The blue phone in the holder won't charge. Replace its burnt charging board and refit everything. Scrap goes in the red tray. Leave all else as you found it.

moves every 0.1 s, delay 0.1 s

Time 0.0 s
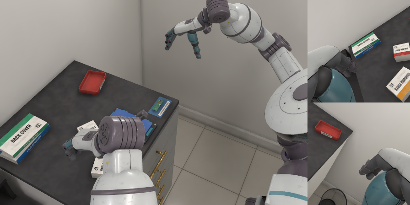C547 R534711526499600500411499545119t521486652i530630654m506630655e644726549 L461696376500600499589499455119t522514652i530370654m506370654e500698265

hold
B502503499
B507509498
B514518496
B519524495
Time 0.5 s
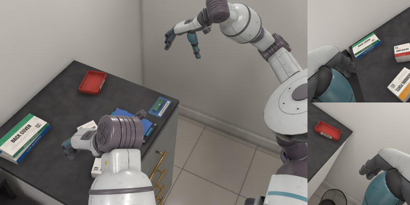C547 R532711526499600500411499545119t521486652i530630654m506630655e640726546 L458695375500600499589500454119t522514652i530370654m506370654e495698264

B522527494
B521526494
B517522495
B510513497
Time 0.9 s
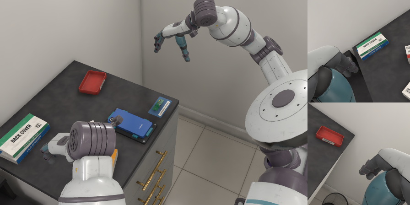C547 R520711521499600500412499547119t521486652i530630654m506630655e630726541 L443696372501600500588499453119t522514652i530370654m506370654e480698260

hold
hold
hold
hold
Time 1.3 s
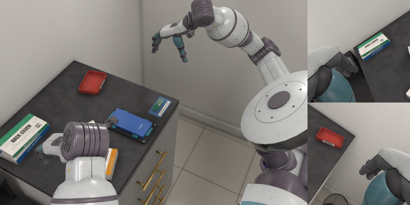C547 R521711521499600500412499547119t521486652i530630654m506630655e630726540 L444695372500600499588499453119t522514652i530370654m506370654e479698260

hold
hold
hold
hold
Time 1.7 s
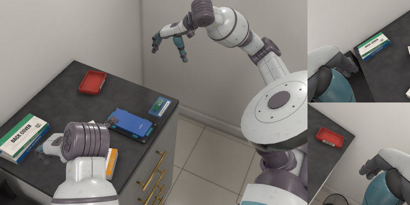C547 R520711521499600500412499547119t521486652i530630654m506630655e630726540 L443696372500600499588499453119t522514652i530370654m506370654e479698260

hold
R500496500e502494500 L500496500e498502503
R500490499e503487500 L500490499e496502506
R501484499e504481499 L501485499e496498507
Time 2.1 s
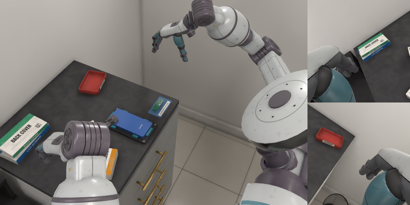C547 R520709521499600500412499547119t521486652i530630654m506630655e630725540 L443694372500600500588500453119t522514652i530370654m506370654e478698261

R501480500e504478499 L501481500e497492507
R500476500e503476499 L501476500e496489508
R500473500e500475499 L500473500e496488510
R500474500500500501500e501475499 L499474500500500501500e497486508
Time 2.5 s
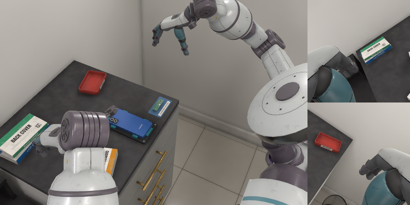C547 R520698521499600500412499547119t521486652i530630654m506630655e630712540 L443683371500600500588500453119t522514652i530370654m506370654e476694265

R500479500e502479499 L500480500e498487506
R500483500e501482499 L501483500e499488504
R500484500e501483499 L500484500e500487503
R500484500e501483499 L499484500e499488504
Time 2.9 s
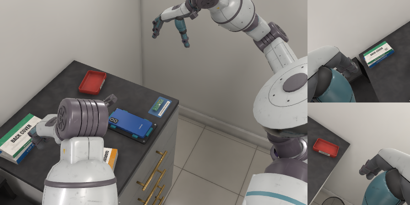C547 R520690521498600500412498547119t521486652i530630654m506630655e631704539 L443675371499600500588500453119t522514652i530370654m506370654e476688267

R500484500e501484499 L500484500e499488504
R500485500e501484499 L500484500e500488503
R500484500e501483499 L500484500e500488504
R500482500e501481499 L500482500e500486504
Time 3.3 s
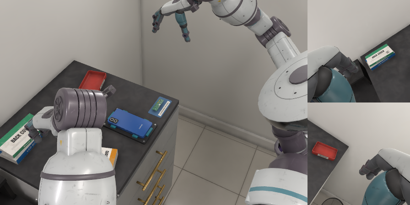C547 R520682521498600500412498547119t521486652i530630654m506630655e631697539 L443667372500600500588500453119t522514652i530370654m506370654e476683269

R500481500e501480499 L500481500e500485503
R500482500e501481499 L500482500e500486503
R500482500e501482499 L500482500e500486503
R500483500e501482499 L500483500e500487503
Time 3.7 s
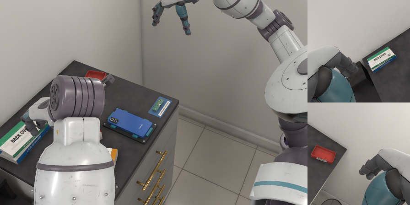C547 R520675521498600500412498547119t521486652i530630654m506630655e632690538 L443660371499600500588500453119t522514652i530370654m506370654e476678270

R500485500e502483499 L500485500e501488503
R500484500e503482498 L500484500e501486502
R500480500e503478498 L500480500e501483503
R500480500e503477498 L500480500e501483503
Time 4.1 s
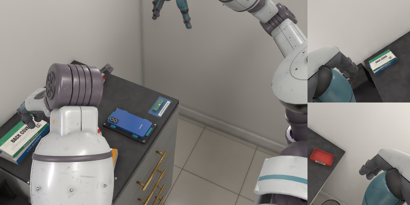C547 R520668521498600500412498547119t521486652i530630654m506630655e632682538 L443653371499600500588500453119t522514652i530370654m506370654e476672271

R500482500e503479498 L500482500e502485503
R500483500e504479497 L500483500e502486503
R499486500e507478497 L500486501e504486502
R499492500e507482497 L499493501500500499500e503491502
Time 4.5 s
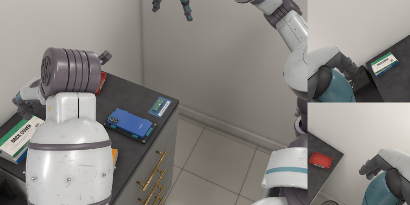C547 R520659521498600500412498547119t521486652i530630654m506630655e634670537 L443644372500600500588500453119t522514652i530370654m506370654e477663273

R500499501500500499500e504491499 L499499501e501500504
L499502501e499504503
R499500501 Le498503504
hold
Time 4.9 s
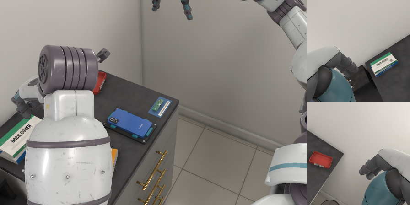C547 R520659521500600500412500547119t521486652i530630654m506630655e636668536 L443644372501600500588499453119t522514652i530370654m506370654e477664273

hold
hold
R500499499
R499500498499500501500
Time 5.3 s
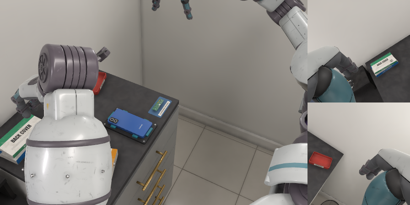C547 R520659521499600500412499547119t521486652i530630654m506630655e635668536 L443644372500600500588500452119t522514652i530370654m506370654e477664274

R497502496497500501500
R496503493496501501500
R495504490494501502500e501500500
R493505487492501502500e502499500
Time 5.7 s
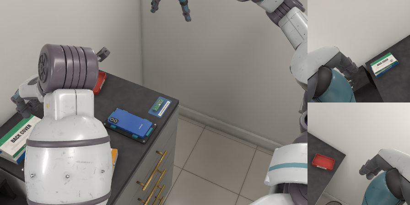C547 R518660518498600495412500548119t521486652i530630654m506630655e635669536 L443644372500600500588500453119t522514652i530370654m506370654e477664274

R492506484491501503500e502501500
R490508481489502503500e501503500
R490509478486502503500e499504499
R489507476484503503500e502504500
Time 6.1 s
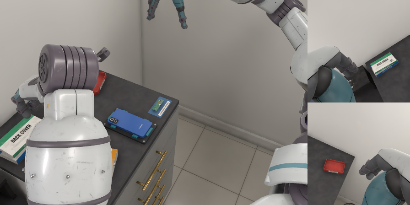C547 R514664509493597477413505549119t521486652i530630654m506630655e635670536 L443644372500600500588500453119t522514652i530370654m506370654e477664274

R489509473482504503500e503504500
R489509470480504503500e501505499
R489506468478505502500e501505499
R489505467476506501500e501505499
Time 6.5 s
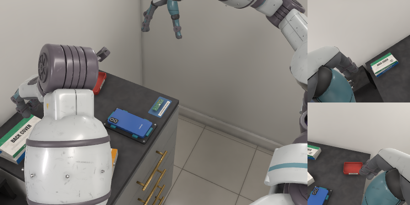C547 R509666496488588454415515551119t521486652i530630654m506630655e635671536 L443644372500600500588500452119t522514652i530370654m506370654e477664274

R489505466474507500500e502506499
R489503466471508498500e502506499
R490501466469509497500e502506499
R490499467468510495500e502507499 L500500500
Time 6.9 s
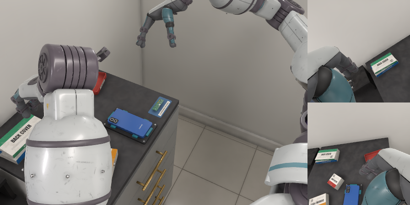C547 R504667480483563425422537550119t521486652i530630654m506630655e635673535 L443644372500600500588500453119t522514652i530370654m506370654e477664274

R490497468466511493500e502508499
R490495471464512491500e503507499
R490495475462512489500e504507499
R489493479461513487500e502509498
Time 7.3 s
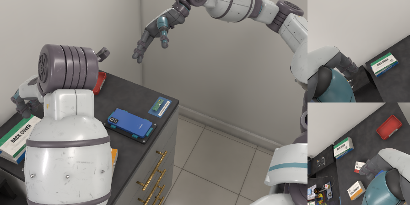C547 R499663465471514405437572530119t521486652i530630654m506630655e636677535 L443644372500600500588500453119t522514652i530370654m506370654e477664274

R488494483459513484500e502509498
R487494488458513482500e502508498
R485495493457513480500e501509498
R483496497456513479500e500509498
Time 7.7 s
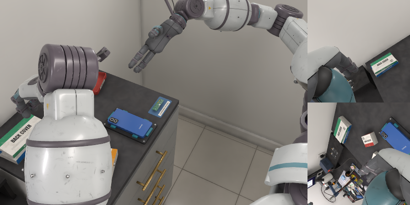C547 R492658460451467419462591486119t521486652i530630654m506630655e637681534 L443644372500600500588500452119t522514652i530370654m506370654e477664274

R480498501455513478500e498509498
R478498506454513477500e496510498
R475501509453513476500e493511497
R473503512452513477500e490511497
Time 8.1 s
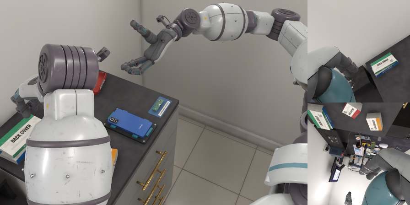C547 R481657464423447465483570431119t521486652i530630654m506630654e635685533 L443644372500600500588500452119t522514652i530370654m506370654e477664274

R472504514453513479500
R472507514455513481500
R473508514458513483500
R475512512459512483500
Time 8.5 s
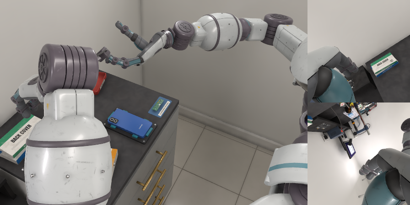C547 R468660473407465514480515403119t521486652i530630654m506630654e628690532 L443644372500600500588500453119t522514652i530370654m506370654e477664274

R477515511460512484500
R479518509462512485500e479509494
R482522506463512485500e479506495
R485524504464513485500e479506494
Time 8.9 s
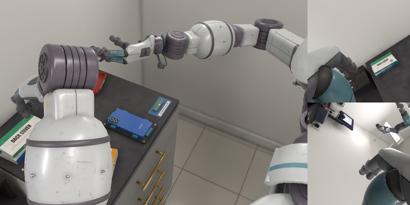C547 R458670478409505540461465415119t521486652i530630654m506630654e619693529 L443644372500600500588500453119t522514652i530370654m506370654e477664274

R488528501466513485500e479507494
R491529498468513486500e479506494
R494532495469513486500e479506493
R497530493471513486500e479505493
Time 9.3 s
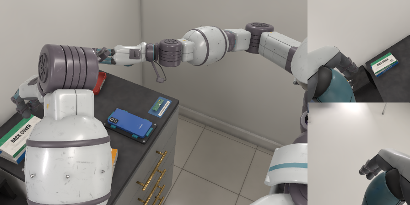C547 R455686478423546544437441450119t521486652i530630654m506630654e610697526 L443644372500600500588500453119t522514652i530370654m506370654e477664274

R500531491473514486500e480504493
R503532489475514487500e480504493
R505528488477514487500e481504493
R508528487479514487500e482504492
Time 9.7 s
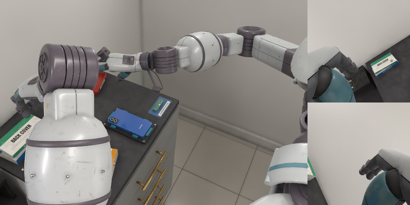C547 R456699474440572535420442484119t521486652i530630654m506630654e604698524 L443644372500600500588500453119t522514652i530370654m506370654e477664274

R509526486482514488500e482502492
R511526485484513488500e483502493
R513524486485513488500e484502493
R513520486487512488500e485502493
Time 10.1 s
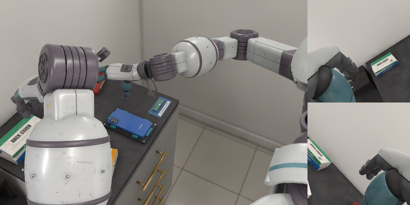C547 R462712467461589522411457516119t521486652i530630654m506630654e596700521 L443644372500600500588500453119t522514652i530370654m506370654e477664274

R513518487489511489500e486501493
R514517488490511490500e487501494
R514514489492511491500e487501494
R513512490494510491500e488500494
